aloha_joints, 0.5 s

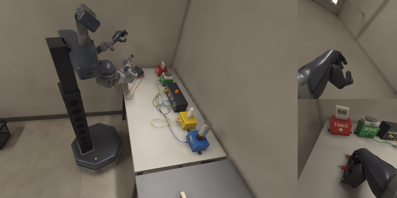R joints -33 67 -69 35 16 -78 126, 583 198 13, 29 30 -91, 72 -70 0, 12, tips 18 28 106, 17 66 107, 7 43 74, -10 40 66, -21 39 59. L joints 96 45 -81 134 -18 -22 64, 475 290 384, 99 0 -17, -17 0 -99, 12, tips 17 -28 107, 17 -67 108, 6 -43 74, -10 -40 66, -22 -39 59. Torso joints 573. Base. Camera -170 -921 872, 49 57 -66, 82 -55 14
[1.679, 0.790, -1.416, 2.342, -0.319, -0.385, 1.117, 0.12, 0.017, -0.028, 0.107, 0.017, -0.067, 0.108, 0.006, -0.043, 0.074, -0.010, -0.040, 0.066, -0.022, -0.039, 0.059, -0.574, 1.177, -1.198, 0.612, 0.277, -1.365, 2.192, 0.13, 0.018, 0.028, 0.106, 0.017, 0.066, 0.107, 0.007, 0.043, 0.074, -0.010, 0.040, 0.066, -0.021, 0.039, 0.059, 0.573, 0.000, 0.000, 0.000]

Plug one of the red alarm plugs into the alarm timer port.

[1.677, 0.790, -1.415, 2.341, -0.320, -0.384, 1.117, 0.12, 0.016, -0.028, 0.106, 0.017, -0.066, 0.108, 0.006, -0.043, 0.074, -0.010, -0.040, 0.066, -0.021, -0.039, 0.059, -0.616, 1.166, -1.190, 0.520, 0.271, -1.306, 2.205, 0.13, 0.018, 0.028, 0.106, 0.017, 0.066, 0.107, 0.007, 0.044, 0.074, -0.010, 0.040, 0.066, -0.021, 0.039, 0.059, 0.573, 0.000, 0.000, 0.000]
